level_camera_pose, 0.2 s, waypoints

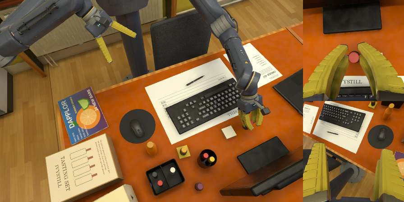R -160 575 531, 54 80 -25, -71 29 -64, 110. L 412 866 293, 27 80 -53, -90 1 -44, 21. Camera 1754, -6 89 45, 100 7 0
R460644383554580475429529436110 L603717323527580447410501456021

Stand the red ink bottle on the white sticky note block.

R460644383554580475429528436110 L590717324523581446408500461012
